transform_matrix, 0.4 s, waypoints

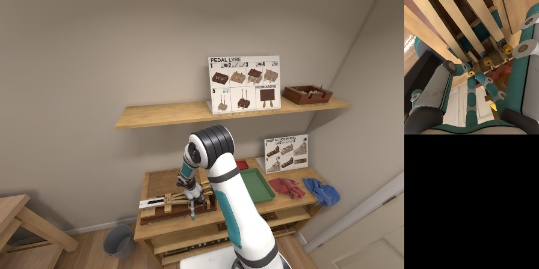R 489 103 995, 0 -21 -98, -2 -98 21, 17, tips 0 -18 147, 113 -37 129, 10 13 147, -9 13 146, -113 -37 129. Base. Camera 27 170 1838, 79 -17 -59, -21 -98 0
matrix: 1.000 -0.021 0.003 0.489 -0.020 -0.978 -0.206 0.103 0.007 0.205 -0.979 0.995; gripper: 0.017; thumb: 0.000 -0.018 0.147; index: 0.113 -0.037 0.129; middle: 0.010 0.013 0.147; ring: -0.009 0.013 0.146; little: -0.113 -0.037 0.129
base: 0.000 0.000 0.000

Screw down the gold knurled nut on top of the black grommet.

matrix: 1.000 -0.021 0.002 0.493 -0.021 -0.978 -0.207 0.116 0.006 0.207 -0.978 0.994; gripper: 0.015; thumb: 0.000 -0.015 0.147; index: 0.113 -0.036 0.130; middle: 0.009 0.012 0.147; ring: -0.009 0.012 0.146
